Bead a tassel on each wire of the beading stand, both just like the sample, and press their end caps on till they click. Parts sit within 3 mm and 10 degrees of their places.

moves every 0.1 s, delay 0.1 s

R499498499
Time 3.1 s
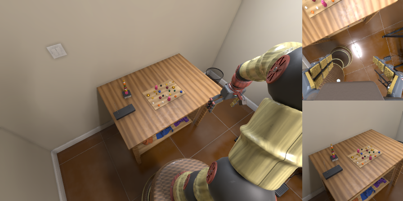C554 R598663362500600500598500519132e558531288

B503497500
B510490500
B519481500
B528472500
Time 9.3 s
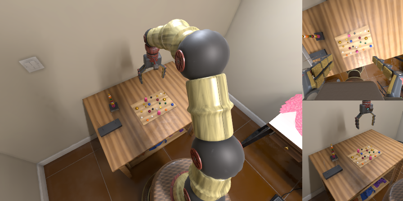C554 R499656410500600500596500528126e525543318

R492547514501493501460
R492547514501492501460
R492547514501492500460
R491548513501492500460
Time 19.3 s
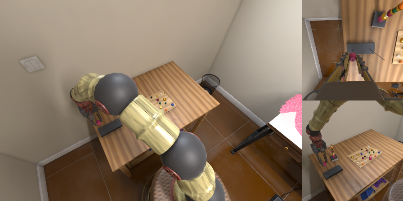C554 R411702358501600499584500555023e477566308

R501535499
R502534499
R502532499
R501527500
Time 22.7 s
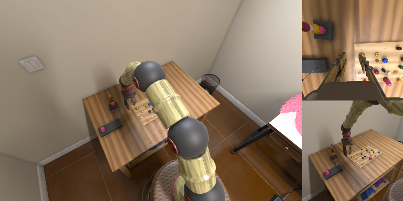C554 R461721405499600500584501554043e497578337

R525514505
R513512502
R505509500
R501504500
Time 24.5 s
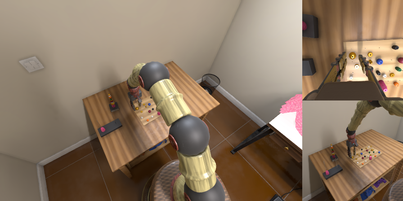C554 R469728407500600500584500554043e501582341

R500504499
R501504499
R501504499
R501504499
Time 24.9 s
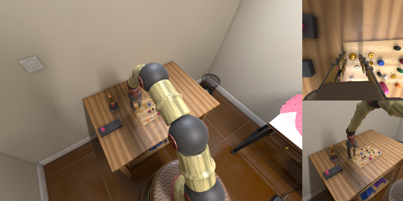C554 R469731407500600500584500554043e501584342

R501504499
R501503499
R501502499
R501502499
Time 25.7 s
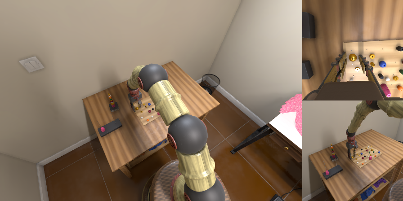C554 R469733407500600500584500554043e501586342

hold
hold
R501498499500500500479
hold
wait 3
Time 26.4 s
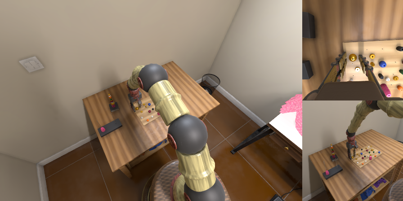C554 R469733407500600500584500554043e501586342

hold
hold
hold
hold
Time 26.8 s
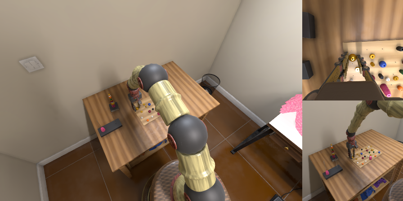C554 R469733407500600500584500554028e501586342

hold
R501498500500500500490
hold
R501498499
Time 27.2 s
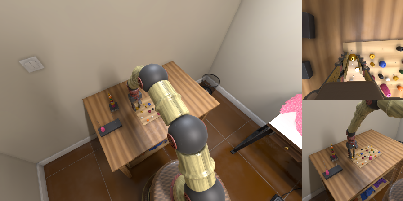C554 R469733407500600500584500554028e501586342

hold
hold
hold
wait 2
R500490498
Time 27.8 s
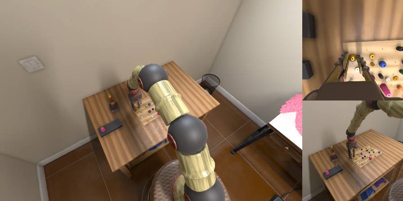C554 R469733407500600500584500554028e501586342

R497480496
R491467491
R485459486
R480454482
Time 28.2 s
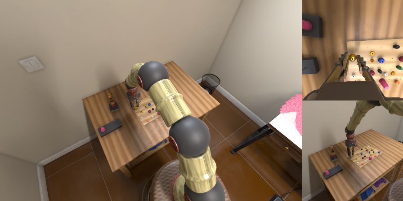C554 R466724404500600501584500554028e500580339

R477455479
R475457477
R473458476
R472460474
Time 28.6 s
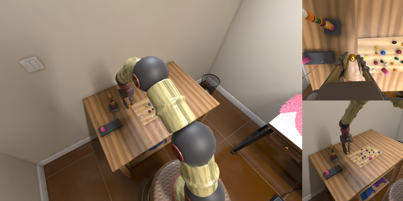C554 R454704395500600501584499554028e498565327

R471462473
R469465472
R466467471
R465471469
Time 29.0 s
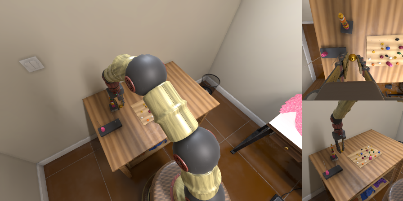C554 R441689384500600501584499554028e495558317

R464476467
R462481466
R461487466
R463496467
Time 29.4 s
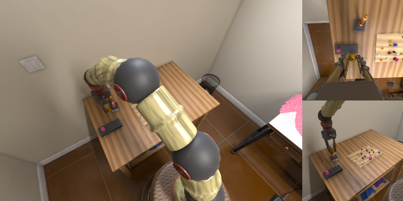C554 R427682372501600501584499554028e491555310

R466503469
R473509474
R480510481
R489510489
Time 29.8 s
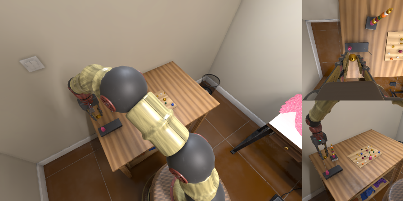C554 R413685360501600500584499554028e483558305

R495507494
R499504497
R501501498
R501500499
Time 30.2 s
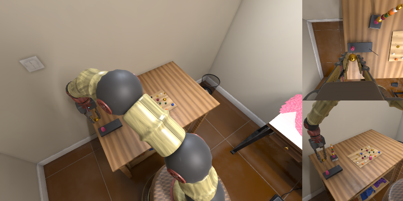C554 R411688358500600500584500554028e481559305

R501499499
hold
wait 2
R502500499
R502502498
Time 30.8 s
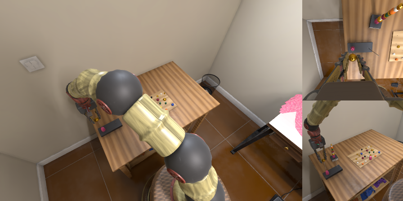C554 R411688358500600500584500554028e481559305

R501503498
R501503499
R501504500
R501504500
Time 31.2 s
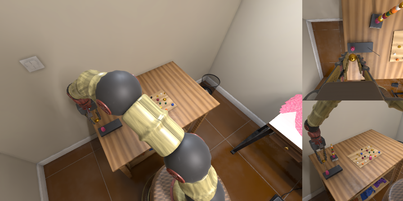C554 R411691358500600500584500554028e480560306

R501503499
hold
hold
hold
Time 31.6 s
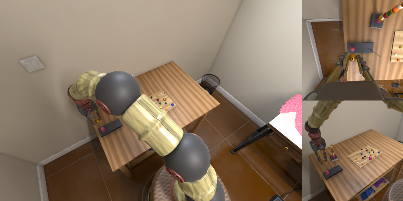C554 R411692358500600500584500554028e480561306

hold
R501506499
R501515499
R502526499
R501531499
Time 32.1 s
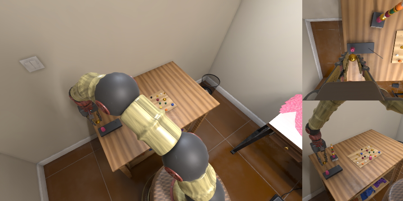C554 R411697358500600500584500554028e479563307

R501535499
R501534499
R501530499
R501526499
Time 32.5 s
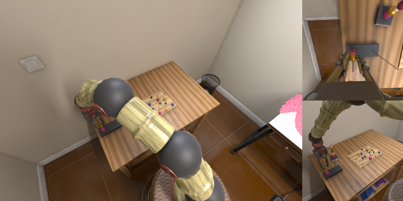C554 R411712358501600500584500554028e475571310

R501518499
R502511499500500501512
hold
hold
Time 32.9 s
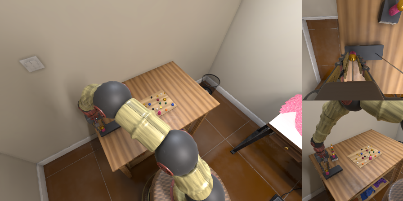C554 R411719358500600500584500554028e472576312

hold
hold
hold
hold
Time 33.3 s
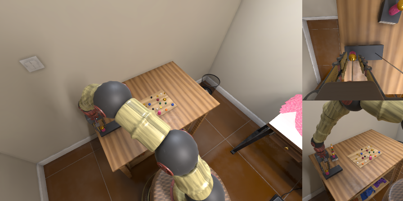C554 R411719358500600500584500554040e472576312

hold
R501498499
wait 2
R505494493
R511490485
R519483474
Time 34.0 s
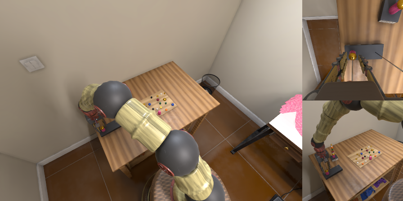C554 R412718356500600500584500554040e473575311

R526478467500500499489
R532475472
R537476485500500500500
R542482505
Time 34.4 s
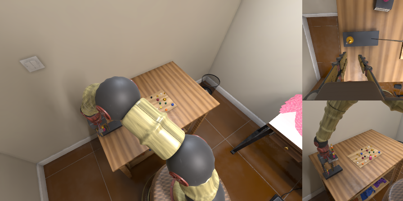C554 R425709345499600501584500555040e483560303

R543487523
R541495535
R538500540
R537504541
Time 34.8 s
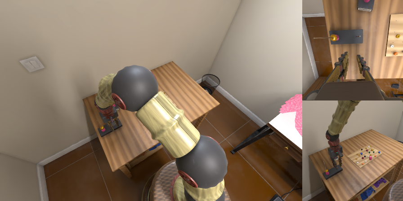C554 R439706355499600500584501554029e490557307

R537507541
R539510539
R541513536
R542516533
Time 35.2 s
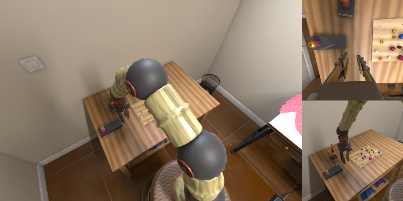C554 R455710372499600499584501554029e496560316

R542519529
R542521522
R540522516
R533522508
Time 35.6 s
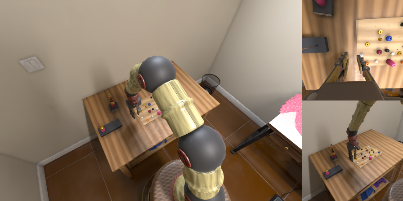C554 R472719383499600499584501554029e503565326

R524520503
R514515500
R505510500
R501505499
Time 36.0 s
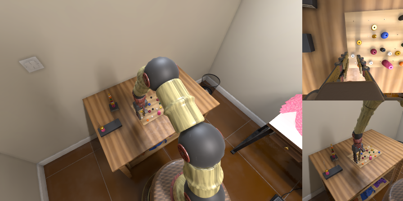C554 R480727385499600500584501554029e506570331

hold
R501499499
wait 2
R501500499
R502501499
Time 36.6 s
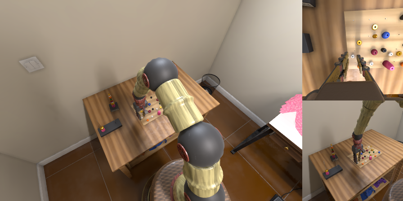C554 R480728385500600500584500554029e506571332

R502503499
R501504500
R501504499
R501504499
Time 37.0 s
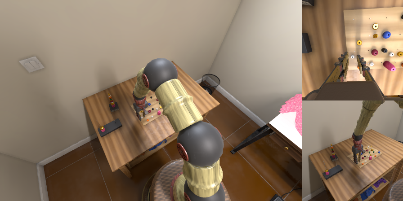C554 R480730385500600500584500554029e506573333

R501504499
R501503499
R501501499
hold
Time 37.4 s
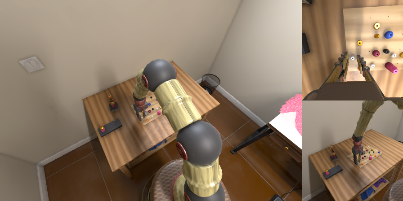C554 R480732385500600500584500554029e505574333

R501499499500500500480
hold
R501498500
hold
hold
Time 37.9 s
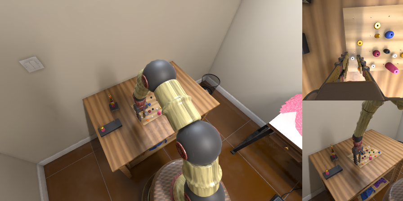C554 R480733385500600500584500554028e505574334

hold
hold
hold
hold
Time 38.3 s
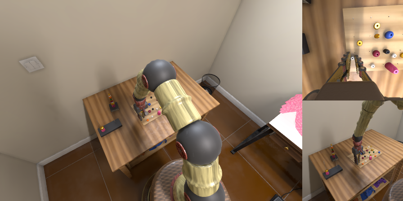C554 R480733385500600500584500554014e505574334

R501498499500500500490
hold
hold
hold
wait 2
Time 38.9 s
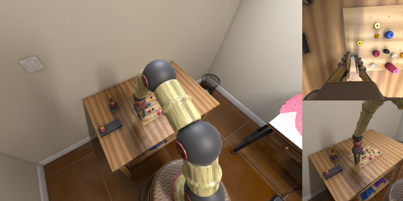C554 R480733385500600500584500554013e505574334

hold
R500490499
R499480498
R493467496
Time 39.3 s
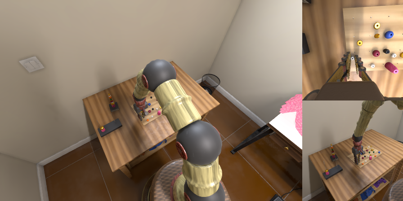C554 R480732384500600500584500554013e505574333

R486459493
R478454491
R474455489
R469457487
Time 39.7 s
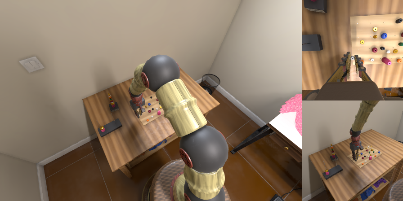C554 R473714382500600501584500554013e505561323

R467460486
R465461486
R463464485
R461467484
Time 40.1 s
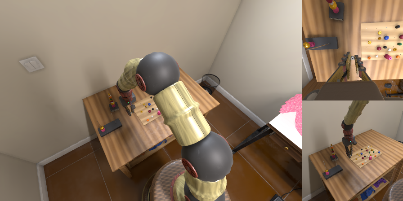C554 R461700377500600500584499554013e503555316

R459470483
R457473482
R455477481
R454483481
